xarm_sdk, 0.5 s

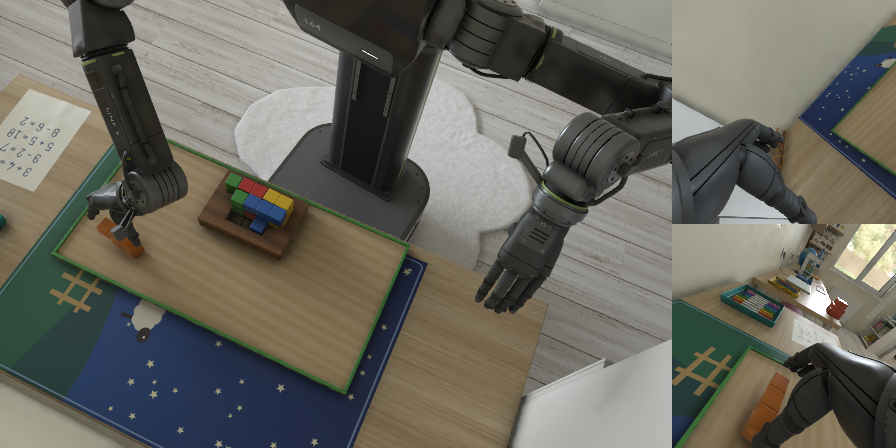R 586 -180 80, 23 0 -97, -1 -100 0, 81, tips 13 -10 103, 17 87 105, 3 90 105, -11 90 102, -23 87 86. L 404 405 309, 0 0 -100, -100 0 0, 81, tips 13 10 103, 18 -89 104, 3 -90 105, -11 -90 102, -24 -88 86. Base. Camera 787 324 1006, -41 -18 -90, -52 85 7
right.set_servo_cartesian([586.1, -180.2, 79.9, 179.9, -13.0, -0.4])
right.set_gripper_position(850)
right.move_thumb(12.6, -10.2, 103.2)
right.move_index(17.4, 87.4, 104.8)
right.move_middle(3.4, 89.7, 105.1)
right.move_ring(-10.6, 89.8, 101.8)
right.move_little(-22.9, 86.8, 86.3)
left.set_servo_cartesian([404.3, 404.8, 309.0, 179.9, -0.1, -90.0])
left.set_gripper_position(850)
left.move_thumb(12.6, 10.4, 103.3)
left.move_index(17.7, -89.1, 104.2)
left.move_middle(3.4, -89.6, 105.2)
left.move_ring(-10.5, -90.1, 102.1)
left.move_little(-23.6, -87.9, 85.7)
base.move(0.0, 0.0, 0.0)

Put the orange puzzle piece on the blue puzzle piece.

right.set_servo_cartesian([586.3, -180.1, 72.9, 179.9, -13.0, -0.4])
right.move_thumb(12.7, -10.3, 103.5)
right.move_index(17.5, 88.8, 104.7)
right.move_middle(3.5, 89.2, 105.0)
right.move_ring(-10.5, 89.6, 101.6)
right.move_little(-23.1, 87.6, 86.2)
left.set_servo_cartesian([404.2, 404.9, 309.0, 179.9, 0.0, -90.0])
base.move(-0.2, 0.1, 0.0)
